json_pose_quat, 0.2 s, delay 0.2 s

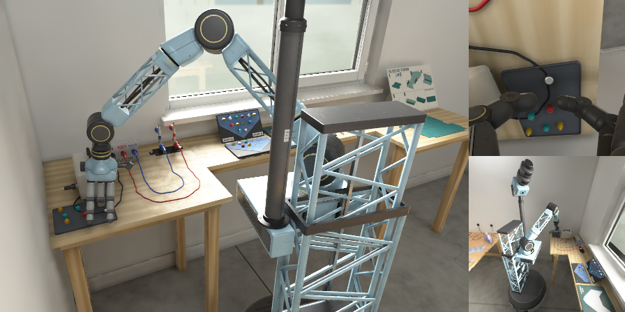R 336 672 55, 5 11 -99, -100 6 -4, 25, tips 0 -25 158, 30 122 159, 0 23 160, -30 123 159. Base. Camera -785 579 773, 84 -29 -46, -31 -95 3
{"arm": {"position": [0.336, 0.672, 0.055], "rotation": [0.055, -0.686, 0.726, 0.025], "gripper": 0.025, "thumb": [0.000, -0.025, 0.158], "index": [0.030, 0.122, 0.159], "middle": [0.000, 0.023, 0.160], "ring": [-0.030, 0.123, 0.159]}, "base": [0.000, 0.000, 0.000]}

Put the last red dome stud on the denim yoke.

{"arm": {"position": [0.330, 0.732, 0.037], "rotation": [0.005, -0.702, 0.712, 0.001], "index": [0.030, 0.126, 0.156], "ring": [-0.030, 0.126, 0.156]}}
